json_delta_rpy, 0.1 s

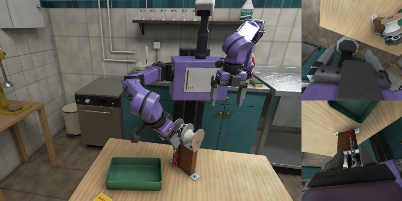R 588 -235 162, -35 42 -84, -77 -64 0, 51. L 489 -8 270, 0 0 -100, 0 -100 0, 94. Camera 1125 -317 546, -92 2 -39, 2 100 1

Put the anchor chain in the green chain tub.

{}
